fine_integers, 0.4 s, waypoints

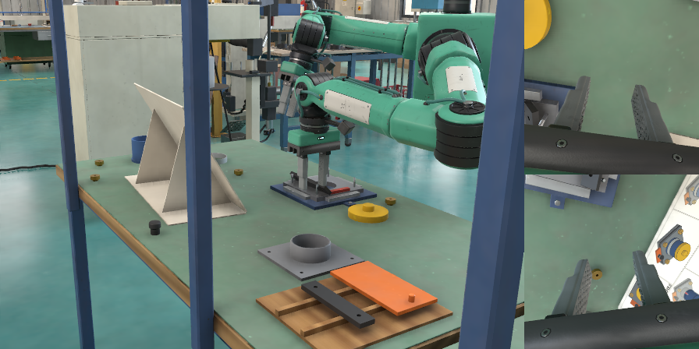R 470 151 983, 22 25 -94, 27 91 30, 42. L 350 417 873, 1 -2 -100, 70 72 -1, 42. Base. Camera 139 1688 1262, 24 -93 -28, -97 -25 1
47034,15101,98320,4530,28978,4196,4204,34981,41738,87327,11756,28980,-247,4239,0,0,0

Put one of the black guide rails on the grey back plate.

39688,17982,92602,7480,26879,7508,4204,31604,55852,87402,11737,29079,-111,4240,2,-9,-1
